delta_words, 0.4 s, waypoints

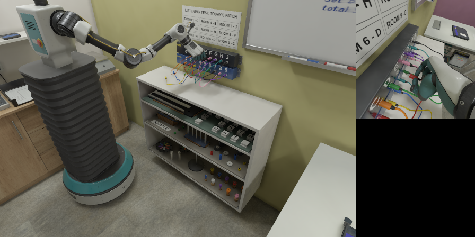R 120 508 1332, 22 90 37, 73 9 -68, 0, tips 18 36 106, 19 56 108, 6 45 62, -10 43 56, -22 42 50. Base. Camera 1549, -2 58 81, 100 3 0

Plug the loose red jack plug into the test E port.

R right 2 down 3 away 4 tipaway 0t501509495i502491495m500501499r500500499l501499500 B501499500
